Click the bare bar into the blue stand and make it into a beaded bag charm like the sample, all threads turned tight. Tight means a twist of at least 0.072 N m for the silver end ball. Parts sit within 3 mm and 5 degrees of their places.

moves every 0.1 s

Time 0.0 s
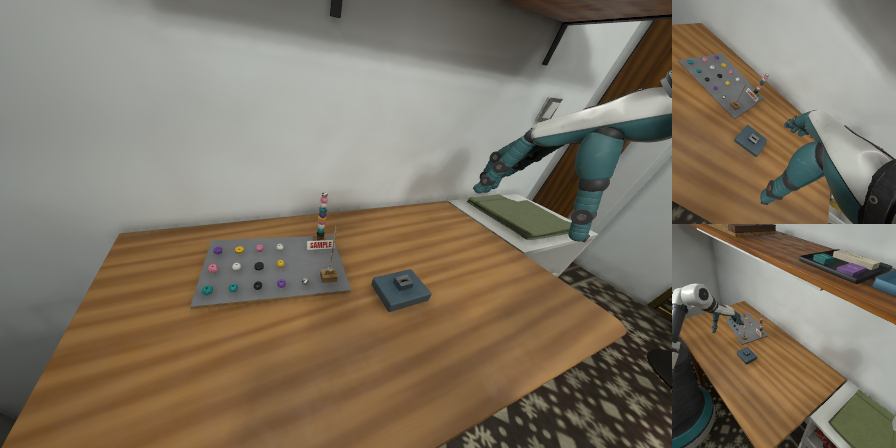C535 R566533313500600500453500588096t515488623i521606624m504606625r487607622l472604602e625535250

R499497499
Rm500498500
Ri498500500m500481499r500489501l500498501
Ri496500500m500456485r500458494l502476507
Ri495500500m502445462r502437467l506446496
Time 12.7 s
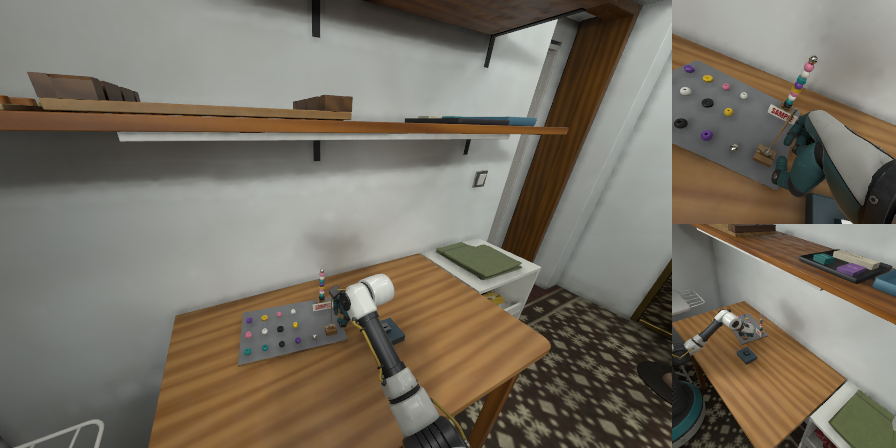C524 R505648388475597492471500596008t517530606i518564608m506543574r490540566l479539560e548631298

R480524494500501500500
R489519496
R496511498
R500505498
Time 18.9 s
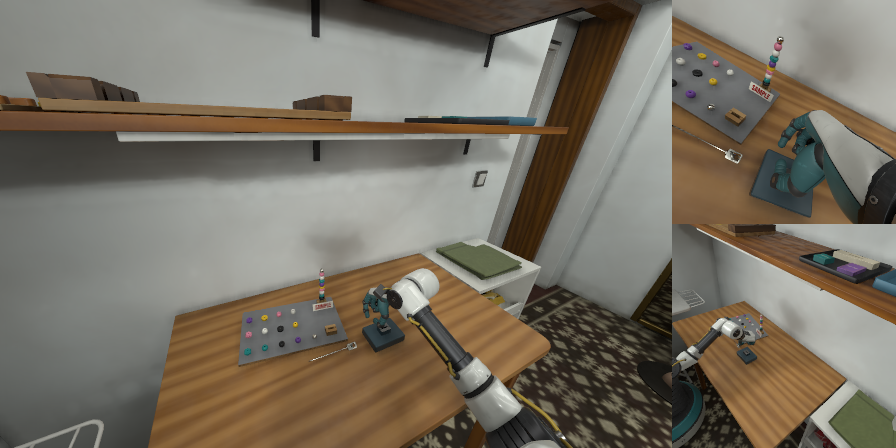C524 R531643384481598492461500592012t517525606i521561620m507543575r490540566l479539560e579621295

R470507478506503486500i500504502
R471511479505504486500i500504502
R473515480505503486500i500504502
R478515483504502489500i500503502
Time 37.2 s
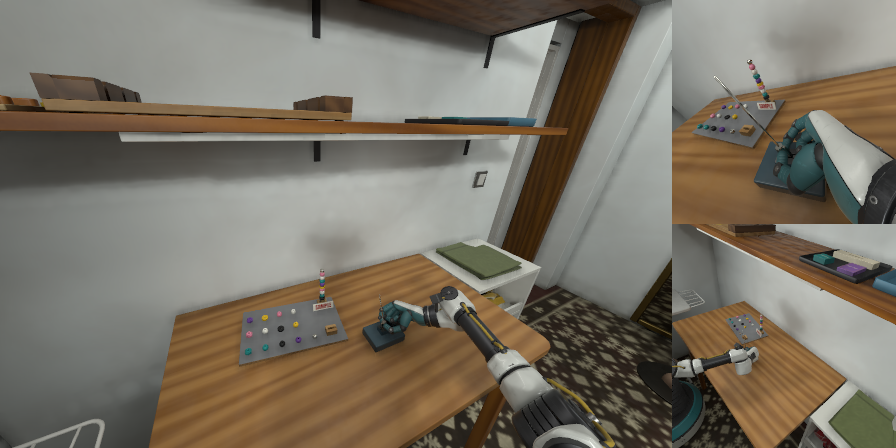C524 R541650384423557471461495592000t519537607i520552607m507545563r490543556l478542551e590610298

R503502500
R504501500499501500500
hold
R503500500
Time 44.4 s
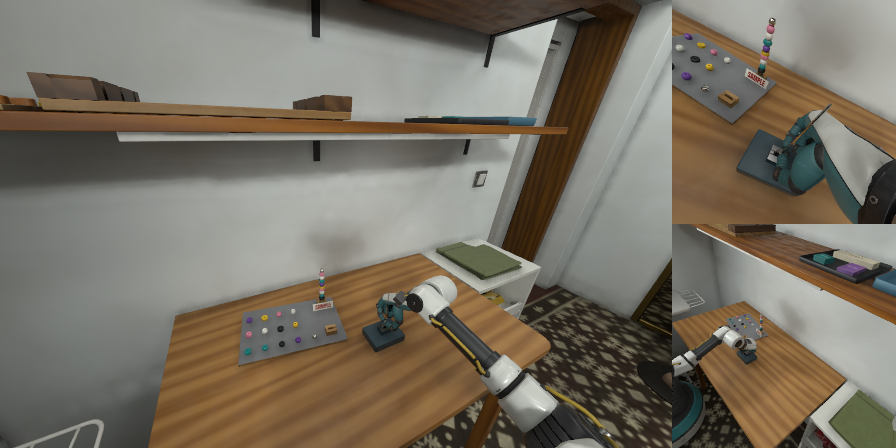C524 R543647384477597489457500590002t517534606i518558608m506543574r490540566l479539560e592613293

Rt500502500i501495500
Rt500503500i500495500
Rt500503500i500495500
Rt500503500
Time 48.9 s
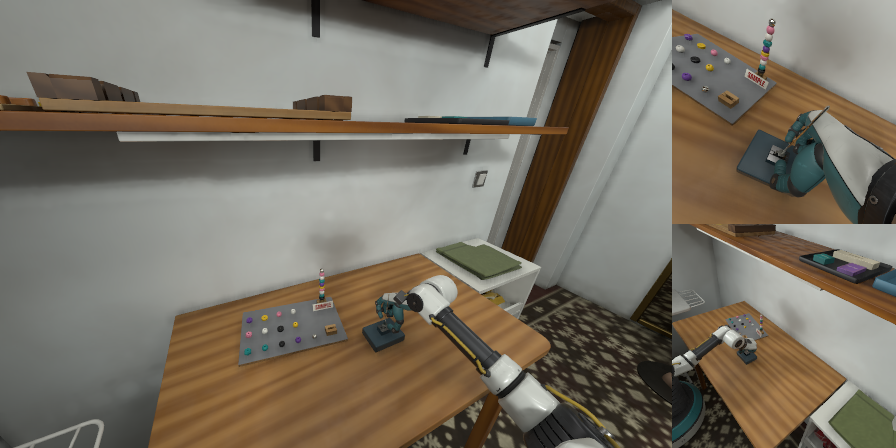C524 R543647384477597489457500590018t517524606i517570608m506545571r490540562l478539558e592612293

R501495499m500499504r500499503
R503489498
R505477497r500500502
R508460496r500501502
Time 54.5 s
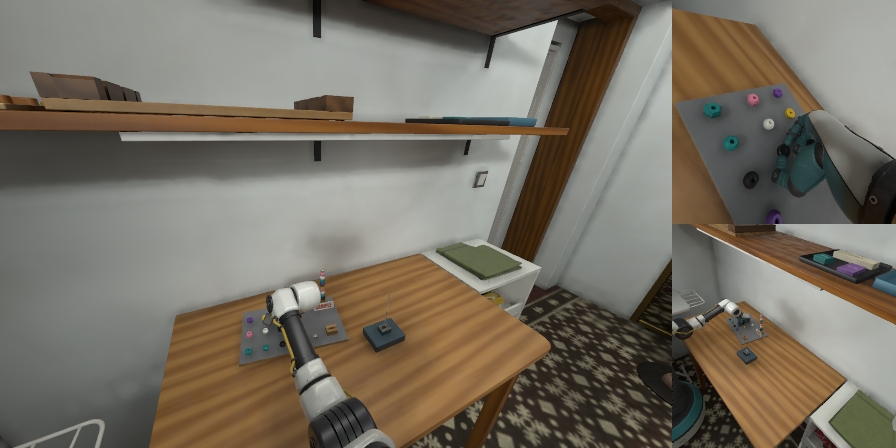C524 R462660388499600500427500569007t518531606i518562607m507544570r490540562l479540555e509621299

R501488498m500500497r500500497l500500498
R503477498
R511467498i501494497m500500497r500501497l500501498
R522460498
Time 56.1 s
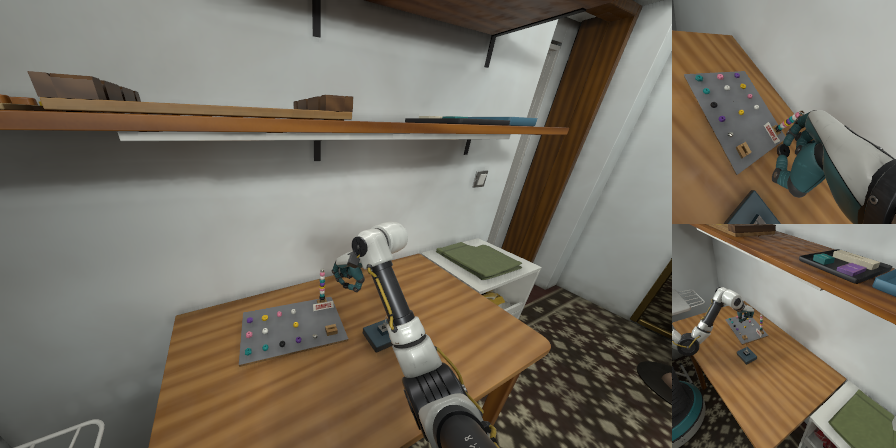C524 R515615387500600500427500569007t518531606i518562607m507545563r490542556l478542551e553615312

R553498498
R554498497
R547497497
R538498498
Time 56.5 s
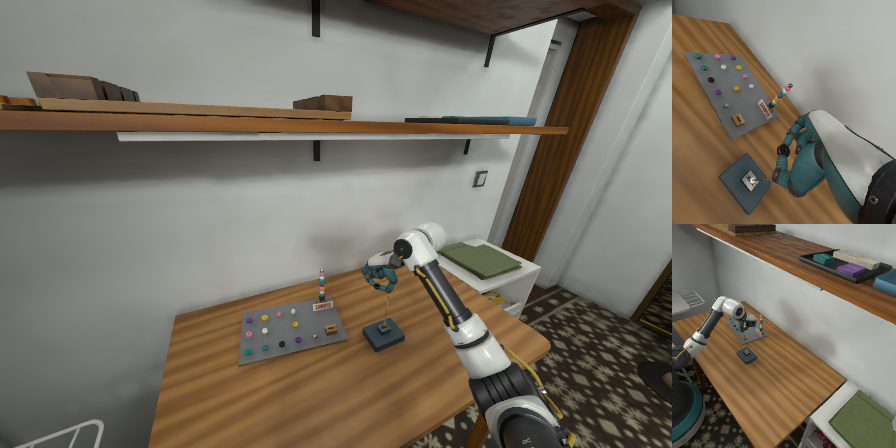C524 R536615386500600500427500569007t518531606i518562607m507545563r490542556l478542551e579607308

R526499499
R516498499
R508498499
hold
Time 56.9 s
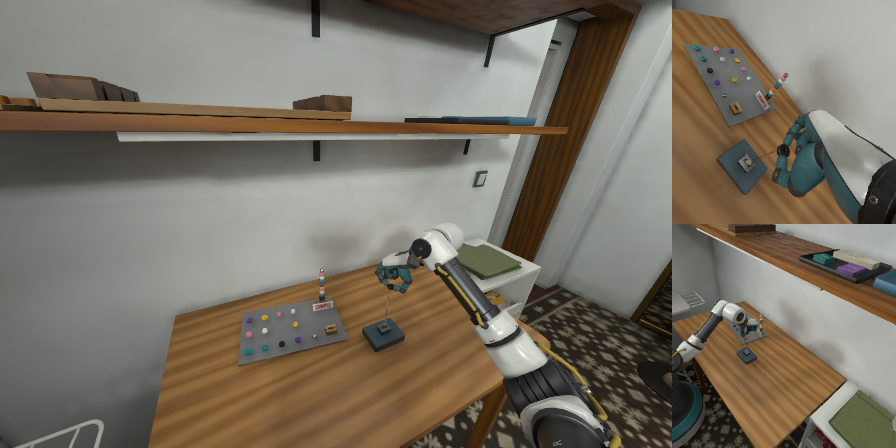C524 R544615386500600500427500569007t518531606i518562607m507545563r490542556l478542551e588602305

hold
R500498498
hold
hold
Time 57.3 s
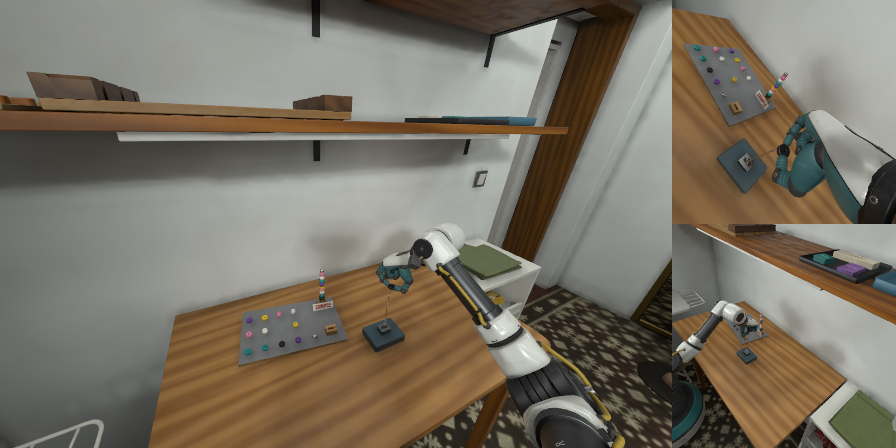C524 R545615386500600500427500569007t518531606i518562607m507545563r490542556l478542551e589602304

hold
R496501496
R494503493
R495504493
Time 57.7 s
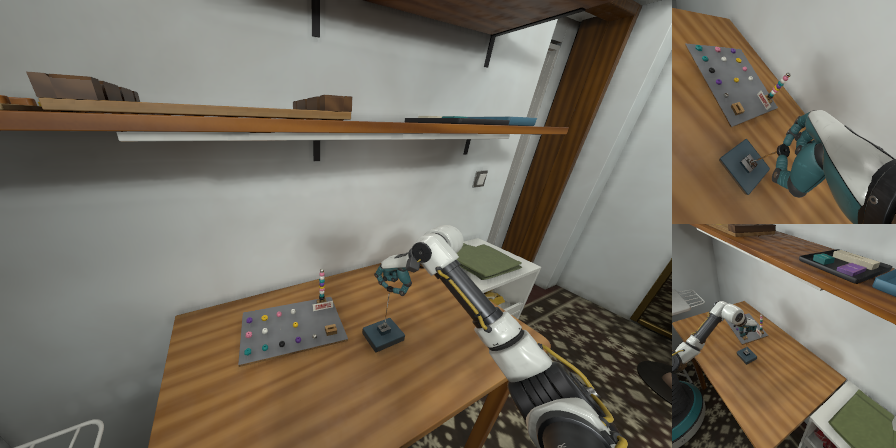C524 R544616385500600500427500569007t518531606i518562607m507545563r490542556l478542551e590602304

R498503496
hold
hold
R499498499
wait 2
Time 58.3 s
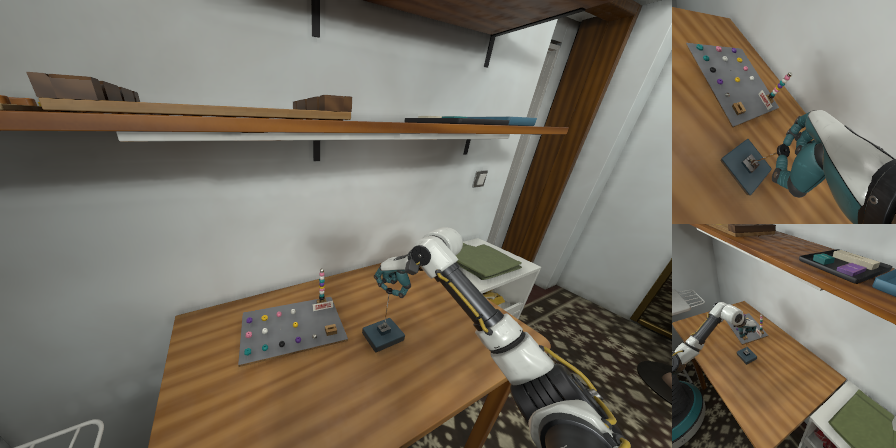C524 R543617385500600500427500569007t518531606i518562607m507545563r490542556l478542551e590602303

R499499499
R499501498
R500502498
R500502498
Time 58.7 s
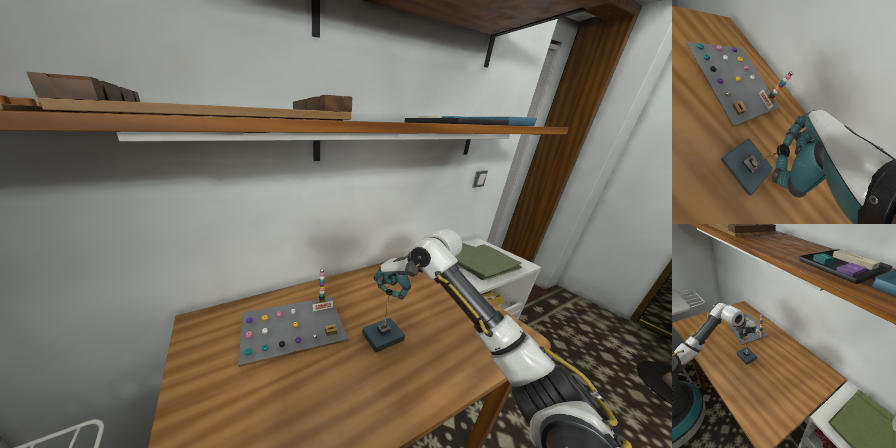C524 R543618384500600500427500569007t518531606i518562607m507545563r490542556l478542551e590603302

R499502499
R499502499
R499502499
hold
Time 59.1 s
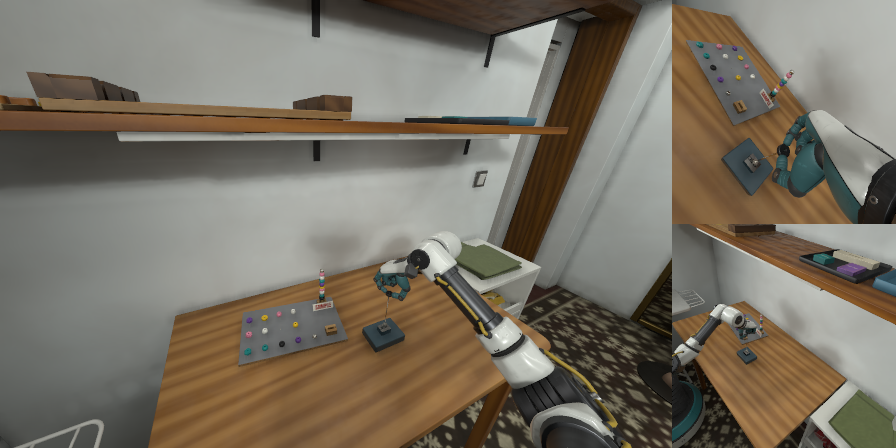C524 R543620385500600500427500569007t518531606i518562607m507545563r490542556l478542551e590603302

hold
hold
R500504498499500501500t499502499i500495498r500501500
R500510498497500503500t499501499i500496498
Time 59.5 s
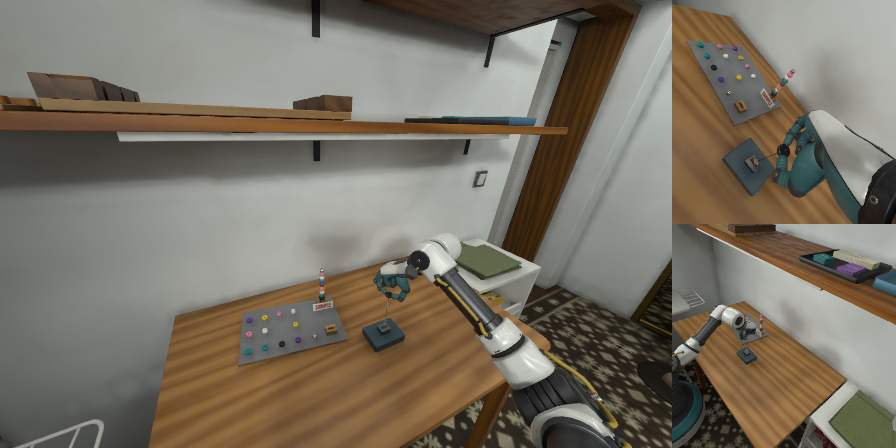C524 R543621384499600498427500569007t517531606i518562607m507545563r490542556l478542551e591603302

R500515499493501507500i500496499m500500501l501500501
R500518500490501510500m500499502r500500501
R500519500489500511500t500500499i501497499r500499502l501499502
R500519499491500509500m500499502
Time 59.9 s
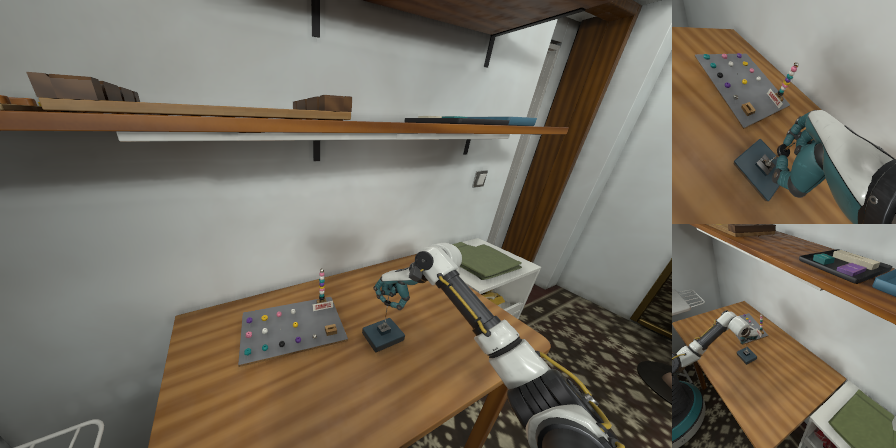C524 R543629384486598485428500569008t517531606i518562608m507544565r490542558l479541552e589605302

R500519498495500505500m500500502r500499502l500499502
R500519498
R500519498t500500501m500500502
R500519498500500500500r500500501
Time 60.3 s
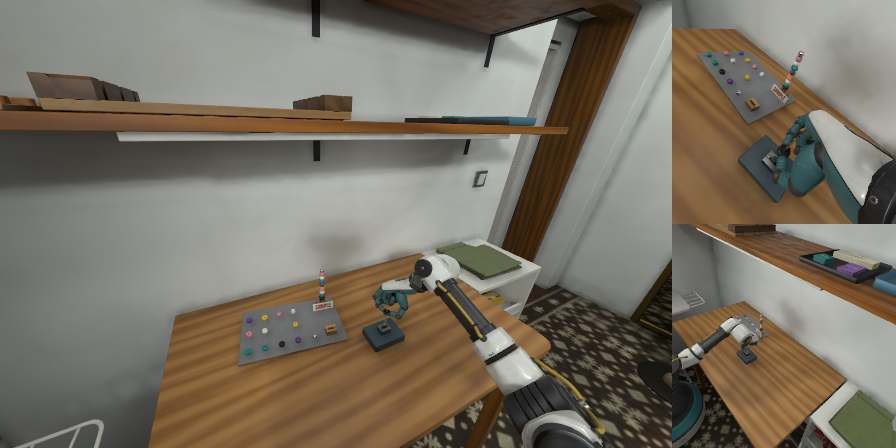C524 R543638384483597482428500569008t517530606i518562608m507544567r490541559l478541554e588608301

R500520499l501500501
R500519499t500501499
R500517498
R500513498
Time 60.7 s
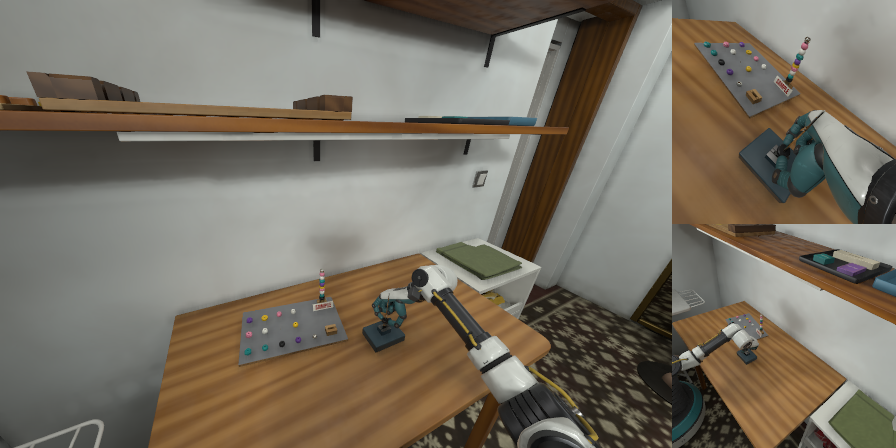C524 R543646384483597481428500569008t517530606i518562608m506544567r490541560l479540554e586611300

R500507498
hold
hold
hold
Ri500499500
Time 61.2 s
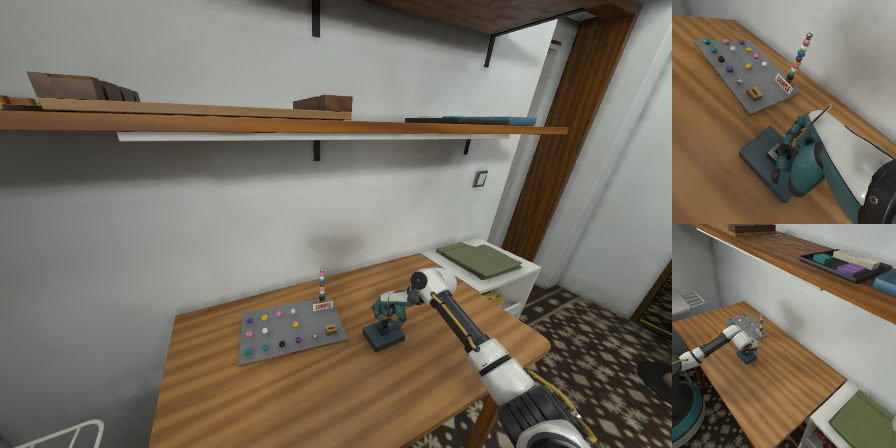C524 R543647384483597481428500569008t517530606i518562608m506544567r490541560l479540554e586612300

Ri500499500
Rt500498500i500502500
Rt500495501i500504499
Rt500495502
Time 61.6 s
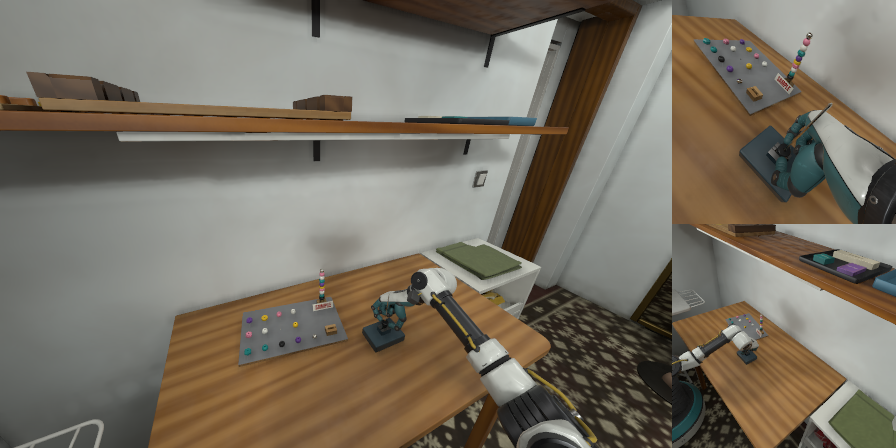C524 R543648384483597481428500569012t517527607i518566607m506544567r490541560l479540554e586612300

R499498499t500497500
Ri500502500m500500503r500500502l500500502
Ri499501501m500500505l500498503
R501494499m500500505r500500503l500499504
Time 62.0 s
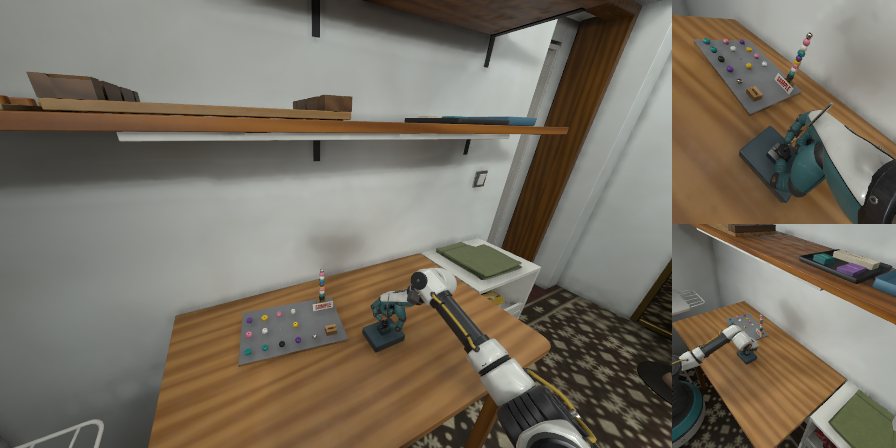C524 R543648384483597481428500569015t517526606i518568608m506544571r490541562l479539557e585612300

R504488500
R507474501m500500502r500500502
R508459501r500500502l500500501
R508448500
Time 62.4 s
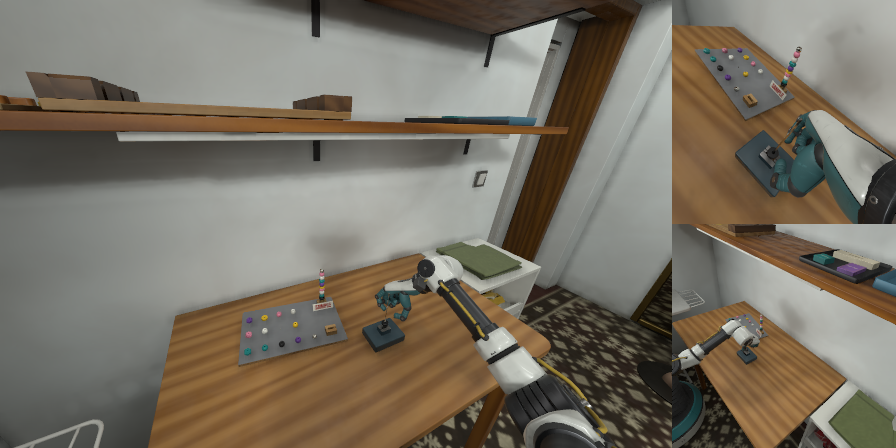C524 R546636385483597482428500569015t517526606i517568608m506544574r490541565l478539559e588607301

R506444499r500499501
R500444499r500499501
R492447498
R478458496
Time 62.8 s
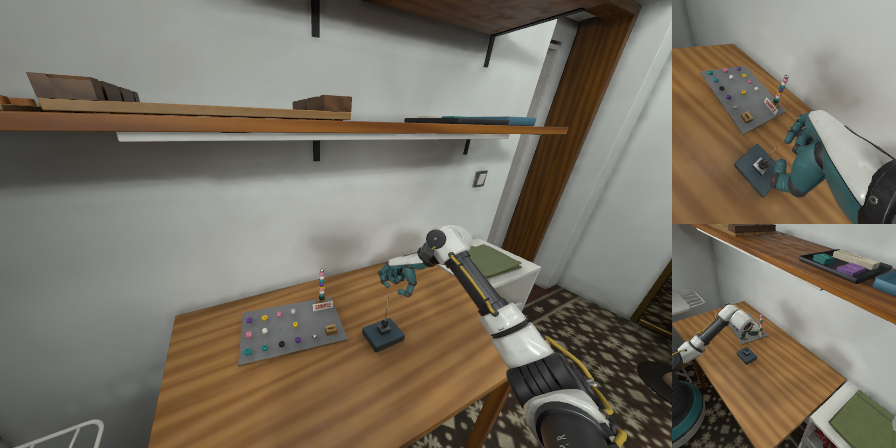C524 R545614385483597482428500569015t517526606i517568608m506544574r490540566l478539559e589599306

R461474494
R449489492
R445495491
R445498491
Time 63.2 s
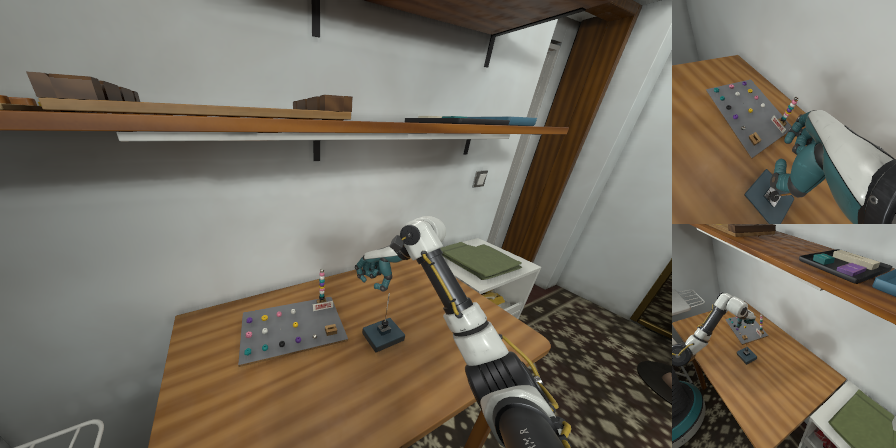C524 R525610382483597481428500569015t517526606i517568608m506544574r490540566l478539559e576605311

R444498491
R445499490
R446498490
R447502491
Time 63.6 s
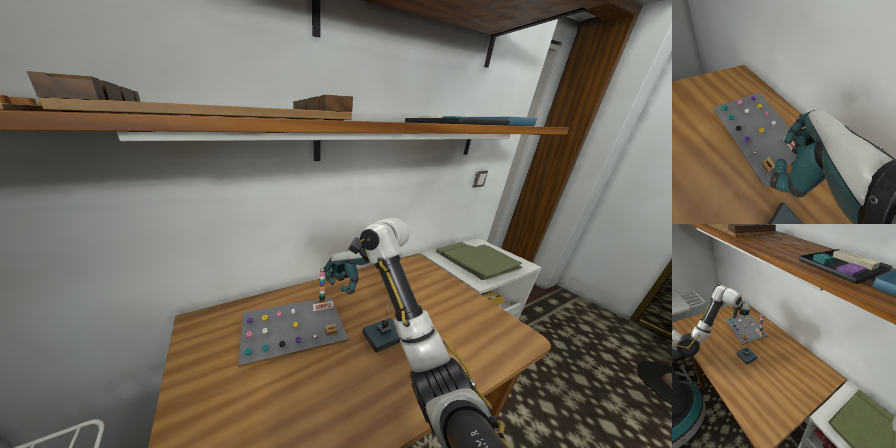C524 R502610378482597481428500569015t517526606i517568608m506544574r490540566l478539559e553614314

R448509492
R451519492
R455528492
R459534492
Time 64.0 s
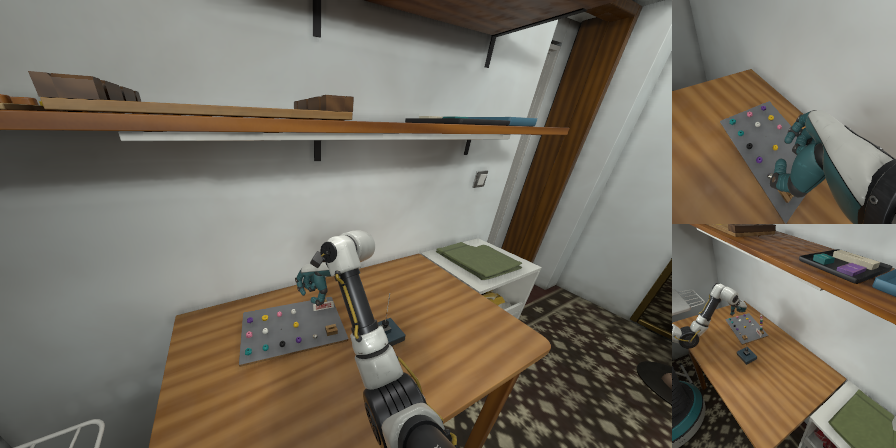C524 R485617376483597481428500569015t517526606i517568608m506544574r490540566l478539559e531619309

R461536493
R461537493
R461537493
R462537493
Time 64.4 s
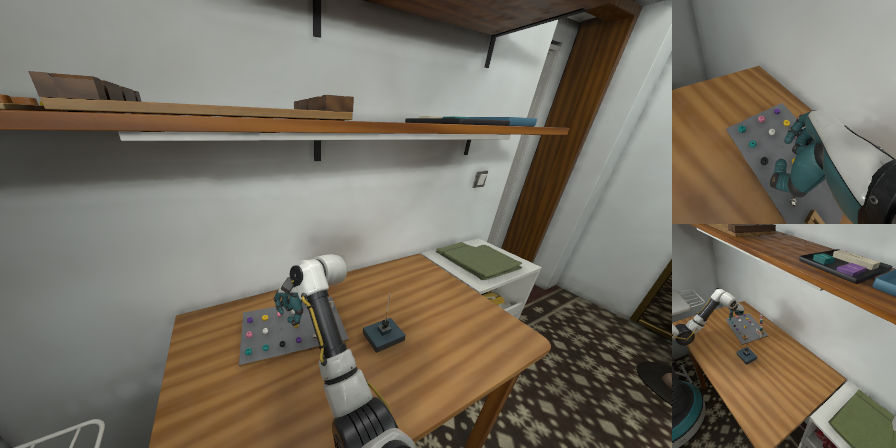C524 R467635373483597481428501569015t517526606i517568608m506544574r490540566l478539559e518624301

R463539493
R470535494
R482527496
R492518498
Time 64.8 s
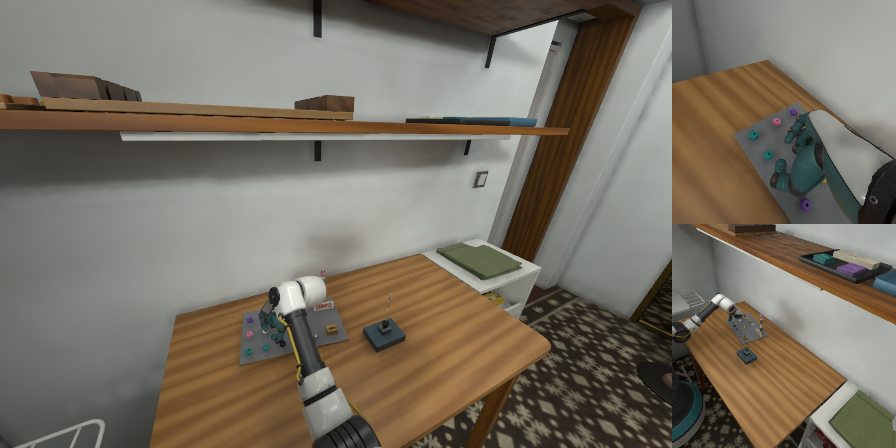C524 R457649371483597481428501569015t517526606i517568608m506544574r490540566l478539559e511626294

R498510499
R499504499
hold
hold
hold
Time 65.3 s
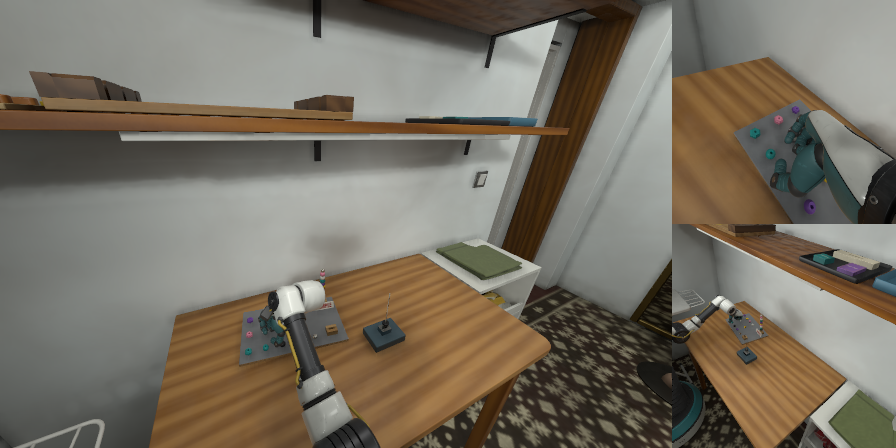C524 R457651371483597481428500569015t517526606i517568608m506544574r490540566l478539559e510627293

R495510493
R491521488
R492522489
R497513495
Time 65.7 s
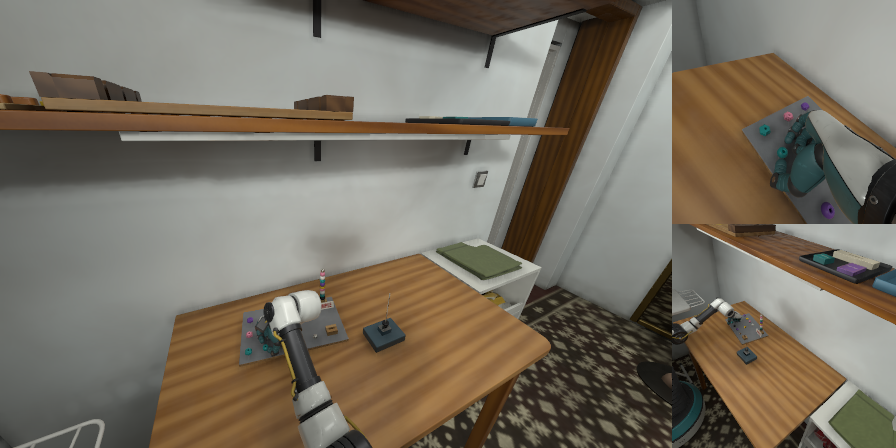C524 R454658368483597481428500569015t517526606i517568608m506544574r490540566l478539559e509629290

R500505498
R500501499
hold
hold
Rt500505500i500495500
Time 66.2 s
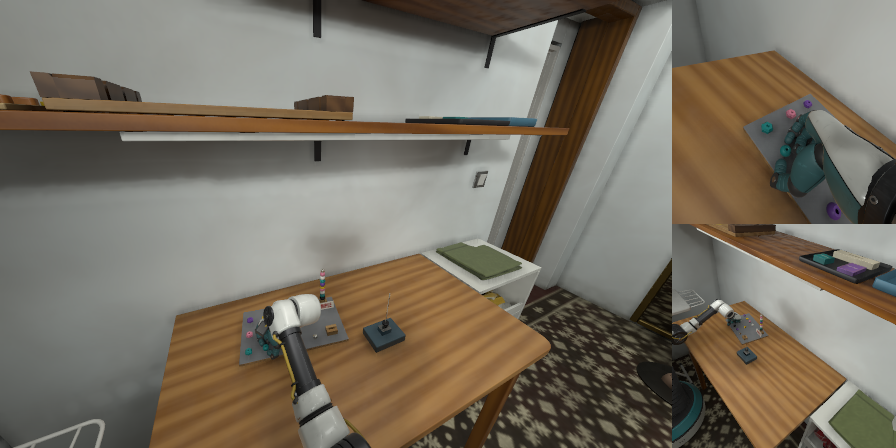C524 R454660368483597481428500569015t517526606i517567608m506544574r490540566l478539559e510629289

hold
Ri501495500
Ri501495500
Rt500502500i501495500
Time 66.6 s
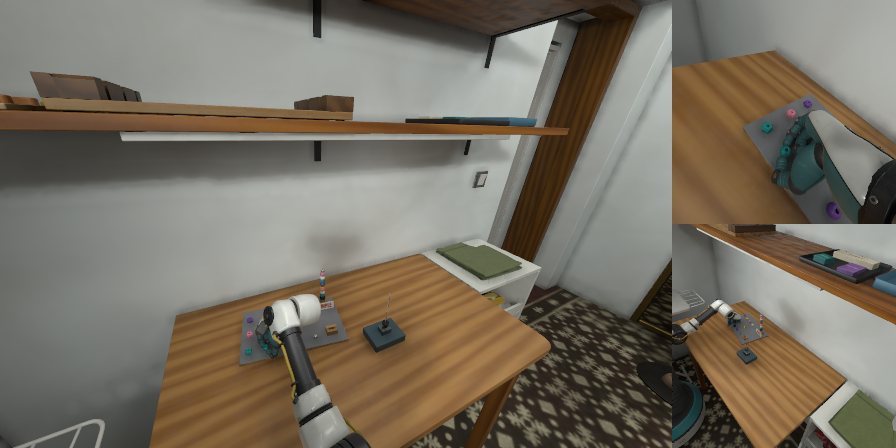C524 R454660368483597481428500569007t518530606i518561608m507544574r490540566l478539559e510629289

Rt500502500i500495500
Rt500499500i500499499
Rt500502499i500497498m500500498r500500498l501500499
R500497498t501503498m500500497r500500497l501500497
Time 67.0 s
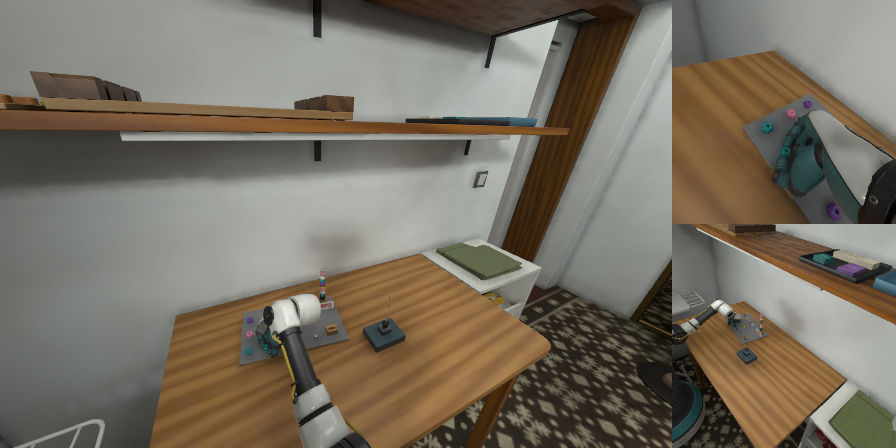C524 R454660368483597481428500569006t517531606i518560608m507544573r490540565l479539559e510629289

R500493498t501504498i501495498m500500497
R501485499t500503499m500500497r500500497
R503476500m500500497r500500497l501500498
R510468501m500500497l501501498
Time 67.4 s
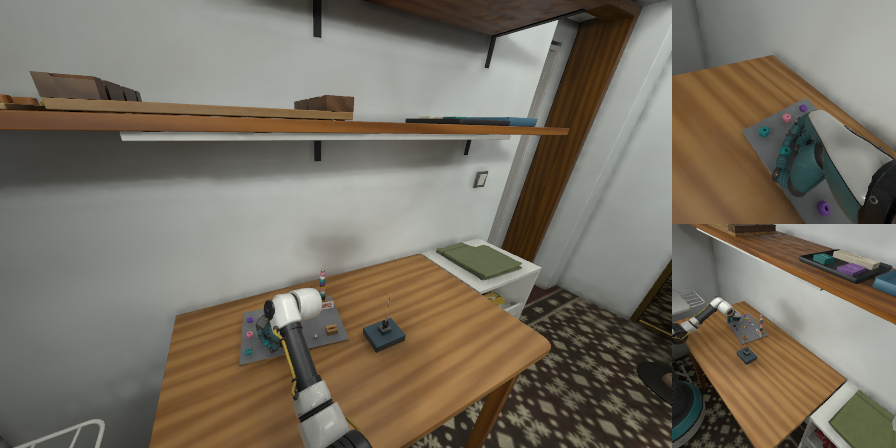C524 R455653368483597482428500569005t518532606i518560608m507544569r490540561l479539555e509629290

R521461503m500500497r500500497l500501498
R531458506
R536458507m500500497r500501498l500501498
R537459506
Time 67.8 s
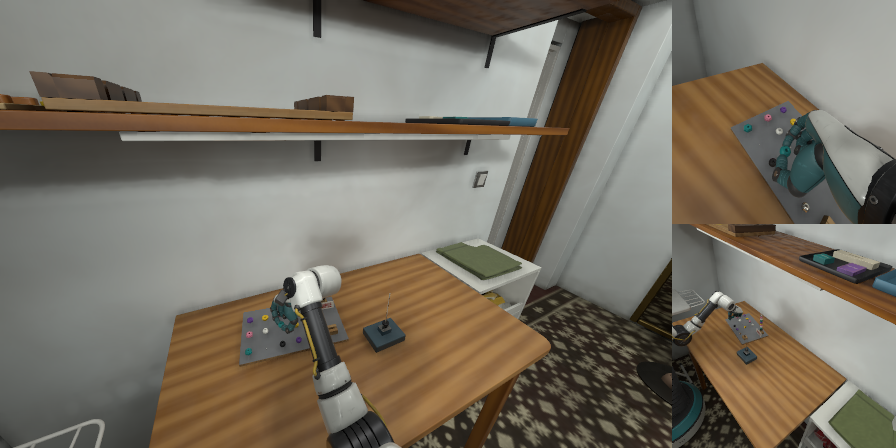C524 R468637371483597482428500569005t518532607i518560608m507544565r490541559l479541553e516627296

R536460506
R537460506r499501499
R537461506
R539463507
